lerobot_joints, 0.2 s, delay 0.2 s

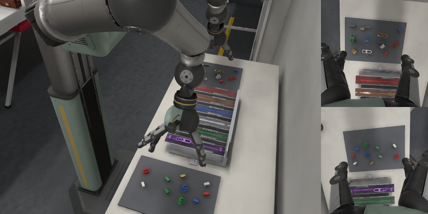R joints 120 29 -137 129 -72 2 0, 399 -283 139, -1 -37 -93, -100 2 0, 126, tips 0 -76 145, 23 103 129, 0 74 147, -23 103 129. L joints 117 28 -132 128 -76 3 1, 400 270 139, -1 38 -93, 100 0 -1, 126, tips 0 76 145, 23 -101 131, 0 -74 147, -23 -101 131. Torso joints 805. Base. Camera 511 -760 761, -23 70 -67, 95 31 0
{"right_j1.pos": 119.6, "right_j2.pos": 29.0, "right_j3.pos": -136.6, "right_j4.pos": 129.0, "right_j5.pos": -72.1, "right_j6.pos": 2.4, "right_j7.pos": 0.1, "right_grip.pos": 100, "right_thumb_x.pos": 0.0, "right_thumb_y.pos": -75.5, "right_thumb_z.pos": 145.0, "right_index_x.pos": 23.0, "right_index_y.pos": 102.7, "right_index_z.pos": 129.1, "right_middle_x.pos": 0.0, "right_middle_y.pos": 73.7, "right_middle_z.pos": 146.7, "right_ring_x.pos": -23.0, "right_ring_y.pos": 102.7, "right_ring_z.pos": 129.1, "left_j1.pos": 116.6, "left_j2.pos": 28.1, "left_j3.pos": -132.3, "left_j4.pos": 127.9, "left_j5.pos": -75.6, "left_j6.pos": 3.1, "left_j7.pos": 0.6, "left_grip.pos": 100, "left_thumb_x.pos": 0.0, "left_thumb_y.pos": 75.5, "left_thumb_z.pos": 145.0, "left_index_x.pos": 23.0, "left_index_y.pos": -100.7, "left_index_z.pos": 130.9, "left_middle_x.pos": 0.0, "left_middle_y.pos": -74.1, "left_middle_z.pos": 146.5, "left_ring_x.pos": -23.0, "left_ring_y.pos": -100.7, "left_ring_z.pos": 131.0, "t1.pos": 805.3, "forward.pos": 0.0, "left.pos": 0.0, "turn_left.pos": 0.0}

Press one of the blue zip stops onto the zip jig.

{"right_j1.pos": 120.5, "right_j2.pos": 33.0, "right_j3.pos": -136.4, "right_j4.pos": 130.2, "right_j5.pos": -71.1, "right_j6.pos": 3.4, "right_j7.pos": 2.0, "right_grip.pos": 96, "right_thumb_x.pos": 0.0, "right_thumb_y.pos": -68.5, "right_thumb_z.pos": 145.0, "right_index_x.pos": 23.0, "right_index_y.pos": 102.1, "right_index_z.pos": 128.7, "right_middle_x.pos": 0.0, "right_middle_y.pos": 66.7, "right_middle_z.pos": 146.7, "right_ring_x.pos": -23.0, "right_ring_y.pos": 102.1, "right_ring_z.pos": 128.7, "left_j1.pos": 117.8, "left_j2.pos": 30.9, "left_j3.pos": -133.3, "left_j4.pos": 128.2, "left_j5.pos": -74.6, "left_j6.pos": 1.0, "left_j7.pos": -6.3, "left_grip.pos": 96, "left_thumb_x.pos": 0.0, "left_thumb_y.pos": 68.5, "left_thumb_z.pos": 145.0, "left_index_x.pos": 23.0, "left_index_y.pos": -103.0, "left_index_z.pos": 128.6, "left_middle_x.pos": 0.0, "left_middle_y.pos": -67.1, "left_middle_z.pos": 146.5, "left_ring_x.pos": -23.0, "left_ring_y.pos": -103.0, "left_ring_z.pos": 128.6, "t1.pos": 805.3, "forward.pos": 0.1, "left.pos": 0.0, "turn_left.pos": 0.0}
